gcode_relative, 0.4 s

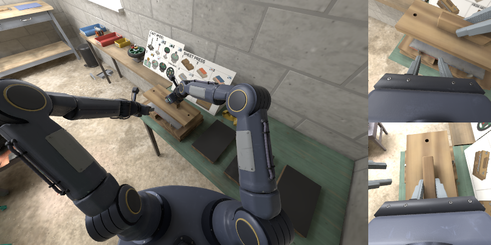R 649 148 148, 41 52 -75, 79 -62 0, 28. L 575 262 137, 68 -21 -71, -29 -96 0, 44. Base. Camera 48 8 719, 60 5 -80, 8 -100 0

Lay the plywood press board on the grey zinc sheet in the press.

T1 G91 G1 X0.3 Y-0.6 Z-16.3 A0.0 B0.0 C0.0 S0.0
